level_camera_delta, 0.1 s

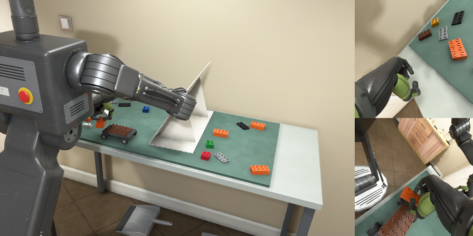R -296 598 1125, 0 100 0, -100 0 -3, 7, tips 18 31 107, 18 63 108, 7 45 63, -10 43 56, -22 42 51. L -539 643 1495, 0 100 0, -57 0 -82, 11, tips 18 -28 107, 18 -66 108, 7 -43 74, -9 -41 66, -22 -39 59. Base. Camera 693, 2 45 89, 100 -4 0

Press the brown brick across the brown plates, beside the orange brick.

R494506504500498501493t500508496i502492496m500500500r500500500l500500500 L500500500500500500500t500500500i500500500m500500500r500501499l500500500 B500500500
